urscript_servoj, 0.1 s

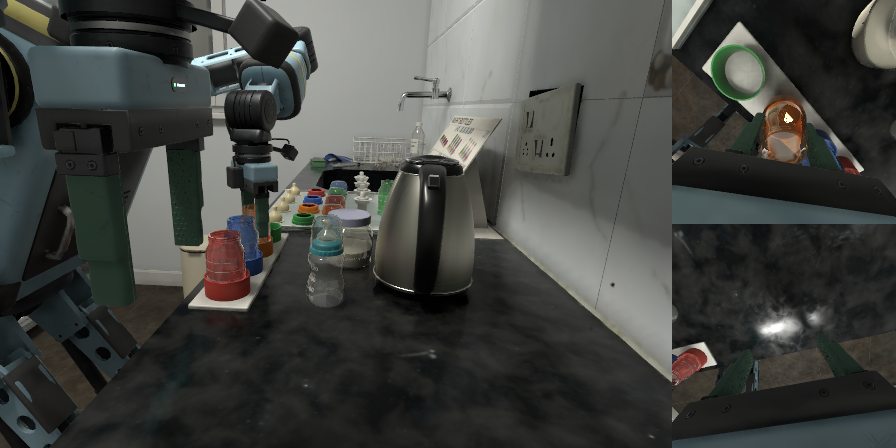R joints 114 81 -71 115 97 -105 35, 401 -431 180, 0 1 -100, -1 -100 -1, 89. L joints 135 16 -114 124 -84 65 -42, 346 37 60, 1 0 -100, 59 -81 1, 54. Torso joints 414. Base. Camera 534 -680 276, -5 96 -27, 100 6 3
servoj([1.9821, 1.4146, -1.2394, 2.0033, 1.6991, -1.8297, 0.6140]) # right
rq_move(49) # right
servoj([2.3638, 0.2782, -1.9874, 2.1567, -1.4656, 1.1296, -0.7272]) # left
rq_move(129) # left
set_torso([0.414])
set_base([0.000, 0.000, 0.0000])

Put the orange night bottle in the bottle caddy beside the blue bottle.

servoj([1.9825, 1.4135, -1.2391, 2.0021, 1.6992, -1.8304, 0.6138]) # right
servoj([2.3588, 0.2807, -1.9912, 2.1578, -1.4721, 1.1229, -0.7270]) # left
rq_move(152) # left
